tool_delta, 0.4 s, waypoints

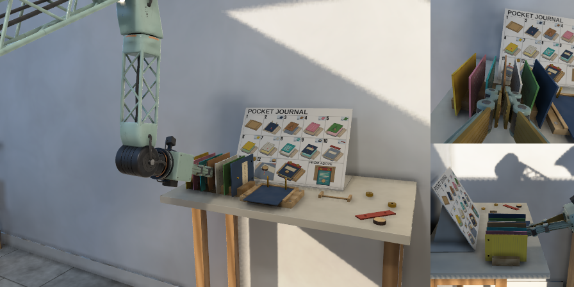R -45 337 1221, 50 34 80, 85 0 -53, 3. Base. Camera 423, -1 19 98, 100 4 0

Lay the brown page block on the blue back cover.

R609514458496500487497 B500500500
